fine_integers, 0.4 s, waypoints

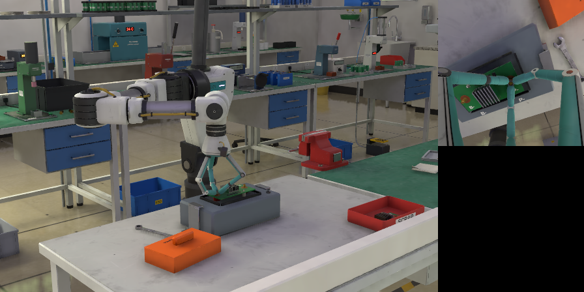R 390 -321 80, 0 0 -100, -87 -49 0, 9, tips 0 -12 166, 10 5 167, -10 5 167. Base. Camera 1605 -1598 671, -67 71 -23, 73 68 -1
39041,-32125,8001,-27086,15916,20,949,0,-1153,16646,970,520,16677,-955,527,16697,0,0,0

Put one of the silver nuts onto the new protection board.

39053,-32126,7939,-27084,15918,18,1963,0,-1519,16617,1391,769,16709,-1520,814,16705,13,-13,5
